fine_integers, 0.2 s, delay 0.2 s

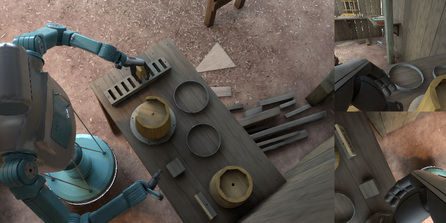R 505 -230 231, 55 72 -42, -26 -33 -91, 29, tips 15 24 124, 21 69 125, 4 69 125. L 465 243 191, 27 -58 -77, -86 -50 7, 23, tips 15 -28 125, 21 -65 125, 4 -66 126. Base. Camera 498 -487 1683, 4 35 -94, 100 -8 2
50471,-23010,23116,-19238,6527,-4099,2946,1507,2429,12410,2130,6880,12532,409,6871,12503,46503,24309,19112,22941,-12862,7728,2255,1490,-2792,12455,2101,-6498,12535,382,-6596,12571,0,0,0

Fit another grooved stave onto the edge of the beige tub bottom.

50469,-23001,23084,-19247,6531,-4100,2956,1510,2383,12463,2165,6926,12517,414,6859,12489,47286,33362,18125,22836,-12611,8080,2235,1475,-2806,12454,2098,-6505,12533,384,-6602,12568,2,0,0
